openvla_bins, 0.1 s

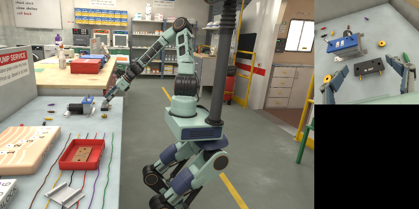R -322 -28 1351, -72 68 12, -15 -32 94, 123. Base. Camera 455, 5 -95 -31

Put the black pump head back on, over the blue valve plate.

128 135 130 128 128 128 228 128 128 128
